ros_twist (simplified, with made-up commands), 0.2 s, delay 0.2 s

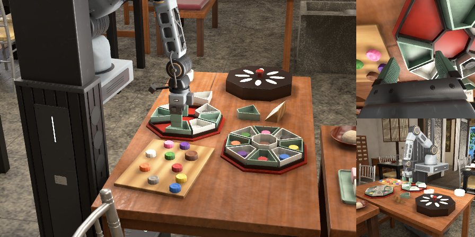R 30 -342 65, -1 1 -100, 99 13 0, 83. Base. Camera -1519 -919 834, 85 32 -42, 34 -94 -2

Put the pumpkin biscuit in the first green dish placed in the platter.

twist: {linear: {x: -0.259, y: 0.016, z: 0.020}, angular: {x: 0.65, y: 0.27, z: 1.08}}
gripper: {position: 0.045}
cmd_vel: {linear: {x: 0.000, y: 0.000}, angular: {z: 0.00}}
